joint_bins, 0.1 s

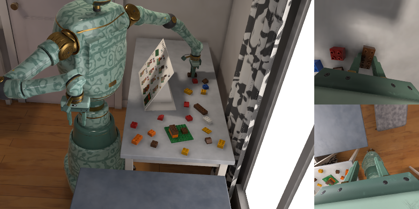R joints -9 77 22 133 133 -131 -41, 303 -399 310, 0 0 -100, -81 -59 0, 45. L joints 50 72 -106 41 148 -51 6, 260 701 19, -1 0 -100, -66 75 0, 30. Torso joints 377. Base. Camera 1170 -1159 1265, -43 68 -60, 81 58 7

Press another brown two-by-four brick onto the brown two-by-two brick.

128 128 129 128 128 128 128 105 134 134 126 138 120 128 132 48 128 128 128 128
